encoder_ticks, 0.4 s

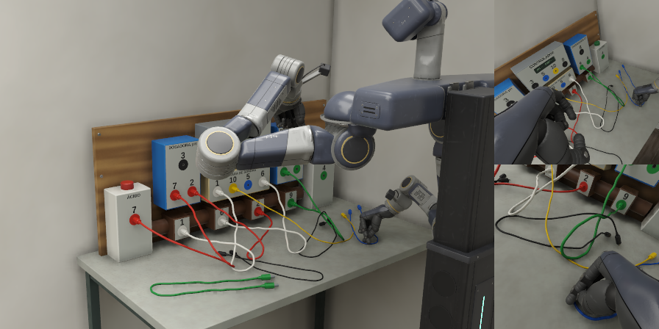R joints 7 -5 26 97 41 -78 -41, 387 -252 11, -7 33 -94, 98 20 0, 0, tips 9 55 118, 20 33 118, 6 45 69, -10 40 61, -21 40 55. L joints 62 91 -45 125 103 -84 51, 341 108 429, -11 -32 -94, -91 41 -3, 13, tips 17 -27 106, 17 -67 108, 6 -43 74, -10 -40 66, -21 -39 60. Torso joints 644. Base. Camera -814 1217 769, 76 -60 -26, -62 -78 1
2132,1996,2338,3149,2514,1160,1583,0,9,55,118,20,33,118,6,45,69,-10,40,61,-21,40,55,2754,3084,1531,3476,3222,1088,2630,13,17,-27,106,17,-67,108,6,-43,74,-10,-40,66,-21,-39,60,644,0,0,2048

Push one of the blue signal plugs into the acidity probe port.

2094,1922,2273,3205,2511,1237,1661,0,19,75,108,23,18,106,6,46,66,-10,41,58,-21,41,52,2754,3084,1531,3476,3222,1088,2630,13,16,-27,106,17,-67,108,6,-44,73,-10,-40,66,-21,-39,60,644,0,0,2048
